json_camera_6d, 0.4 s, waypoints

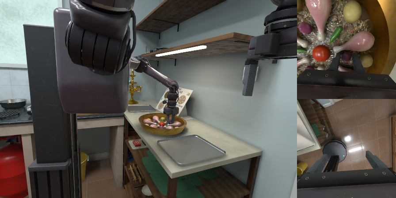R 253 -8 302, -5 98 19, 16 19 -97, 110. L 166 181 1125, -5 98 18, 89 -4 46, 34. Base. Camera 410, 5 -98 -19
{"right": {"position": [0.253, -0.008, 0.302], "rotation": [0.985, 0.018, 0.171, 0.165, 0.191, -0.968], "gripper": 0.110}, "left": {"position": [0.166, 0.181, 1.125], "rotation": [-0.454, -0.186, 0.871, 0.889, -0.038, 0.455], "gripper": 0.034}, "base": [0.000, 0.000, 0.000]}

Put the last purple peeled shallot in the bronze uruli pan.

{"right": {"position": [0.253, -0.008, 0.302], "rotation": [0.985, 0.018, 0.171, 0.165, 0.192, -0.967], "gripper": 0.110}, "left": {"position": [0.169, 0.127, 1.106], "rotation": [-0.454, -0.186, 0.871, 0.890, -0.038, 0.455], "gripper": 0.034}, "base": [0.000, 0.000, 0.000]}
